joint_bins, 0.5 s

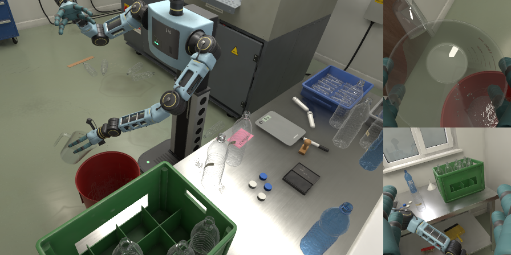R joints 42 38 -4 112 -72 69 -105, 478 -122 1358, 27 96 -7, 94 -28 -21, 112, tips 19 -66 131, 19 66 131, -19 66 131, -19 -66 131. L joints 48 10 -84 50 -111 11 -126, 592 -47 808, 52 -59 -62, -85 -42 -31, 112, tips 20 66 128, 19 -68 128, -19 -61 130, -19 60 130. Torso joints 794. Camera 930 939 1834, -56 -48 -68, -72 69 10

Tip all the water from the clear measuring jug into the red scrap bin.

128 128 128 128 128 128 128 255 128 128 128 128 128 128 128 128 128 128 128 128 171 153 109 168 131 215 184 234 128 128 128 128 128 128 128 128 128 128 128 128 128
